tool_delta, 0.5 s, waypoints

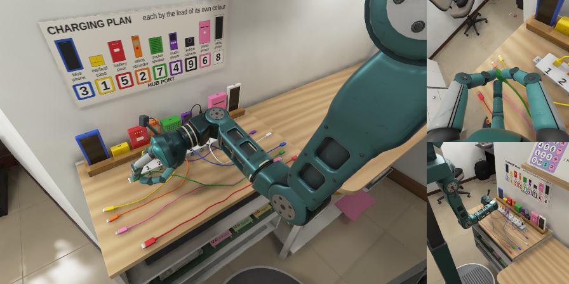R -187 461 383, -73 66 -17, 42 63 65, 12, tips 0 -12 149, 14 8 151, -13 8 152. Base. Camera 592, 1 67 74, 100 -1 0

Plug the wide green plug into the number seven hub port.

R537586540505527477488t500501500i494497497m507497497 B500500499
